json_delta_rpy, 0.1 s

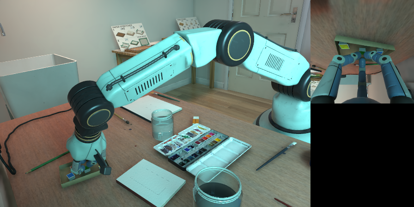R 636 -291 27, 2 -50 -86, 88 -41 25, 8, tips 0 -12 147, 11 7 147, -10 6 147. Base. Camera 784 232 409, -57 -72 -39, -76 65 -7

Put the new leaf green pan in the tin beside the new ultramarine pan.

{"arm": {"grip": 0.03, "middle": {"middle_x": 1.4, "middle_y": -0.8, "middle_z": -0.1}}}
